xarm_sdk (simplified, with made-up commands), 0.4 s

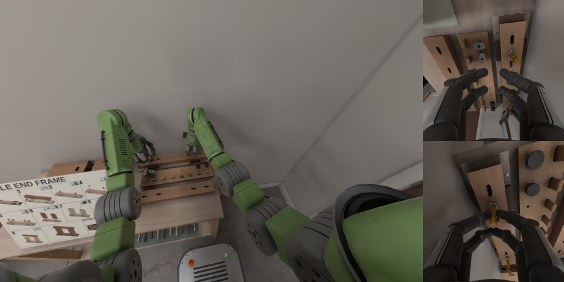R 621 17 941, 5 20 -98, -98 21 0, 5, tips 18 -10 145, 18 11 145, -18 4 143, -18 -6 143. L 567 226 997, -2 -21 -98, 99 -13 0, 19, tips 19 18 146, 18 -18 146, -18 -18 146, -18 18 146. Base. Camera 113 -12 1588, 65 -11 -75, -17 -98 0
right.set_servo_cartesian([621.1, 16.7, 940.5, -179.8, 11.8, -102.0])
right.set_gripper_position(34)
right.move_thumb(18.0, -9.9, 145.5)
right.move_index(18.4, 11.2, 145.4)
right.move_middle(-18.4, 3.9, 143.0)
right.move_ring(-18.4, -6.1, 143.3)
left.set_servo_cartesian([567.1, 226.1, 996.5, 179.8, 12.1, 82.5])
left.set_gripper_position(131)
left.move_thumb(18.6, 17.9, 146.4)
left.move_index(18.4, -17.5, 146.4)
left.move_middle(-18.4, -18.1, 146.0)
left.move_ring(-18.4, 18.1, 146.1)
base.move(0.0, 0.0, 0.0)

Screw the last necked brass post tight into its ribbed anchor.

right.set_servo_cartesian([631.4, 6.9, 939.9, -179.8, 12.0, -155.3])
right.set_gripper_position(0)
right.move_thumb(18.0, 11.2, 134.5)
right.move_index(18.4, -18.9, 128.4)
right.move_middle(-18.4, -21.1, 128.0)
right.move_ring(-18.4, 17.8, 128.5)
left.set_servo_cartesian([566.4, 226.2, 996.8, 179.8, 12.1, 82.5])
left.move_index(18.4, -17.8, 146.4)
left.move_middle(-18.4, -17.7, 146.1)
left.move_ring(-18.4, 17.6, 145.9)
base.move(0.0, 0.1, 0.0)
